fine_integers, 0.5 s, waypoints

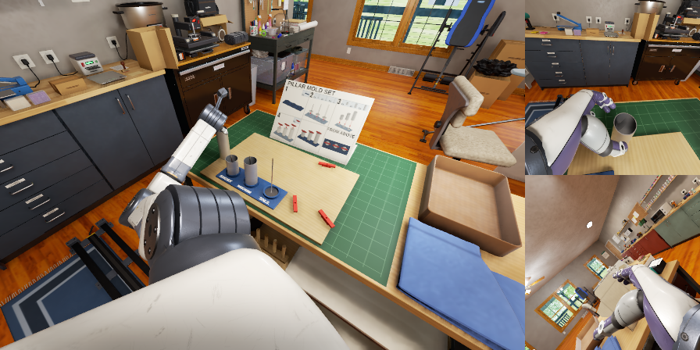R 471 -401 317, 60 80 3, 78 -60 18, 96, tips 15 -12 123, 21 106 124, 4 106 125, -13 107 122, -28 104 102. L 221 827 174, 49 41 -77, 64 -77 0, 68, tips 15 -5 125, 24 -88 126, 6 -88 126, -10 -40 66, -21 -40 59. Base. Head 65 44. Camera 84 75 626, 30 66 -69, 91 -42 0
47131,-40125,31679,-16022,-9958,-18129,9600,1494,-1202,12307,2112,10564,12424,394,10633,12533,-1255,10668,12163,-2813,10436,10223,22077,82702,17393,-25911,-9414,-9398,6786,1527,-523,12463,2377,-8811,12558,643,-8808,12553,-1012,-4027,6567,-2113,-3955,5935,0,0,0,11403,7659

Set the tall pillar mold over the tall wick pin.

47148,-40144,31648,-16025,-9957,-18128,9600,1492,-1200,12307,2112,10562,12425,393,10631,12533,-1256,10666,12164,-2813,10435,10224,23903,84205,14665,-25907,-9399,-9395,6810,1529,-531,12464,2372,-8852,12542,636,-8878,12539,-1022,-4107,6470,-2141,-3957,5873,-30,51,2,11398,7660
